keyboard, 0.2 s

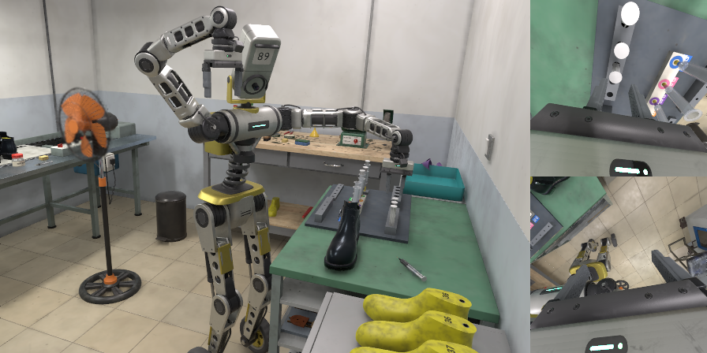R -121 108 1237, 0 100 0, -67 0 -74, 110. L 515 478 1485, -1 100 0, -94 -1 35, 38. Base. Camera 624, 1 28 96, 100 -4 0

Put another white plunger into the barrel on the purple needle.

L> d3 f7 s8
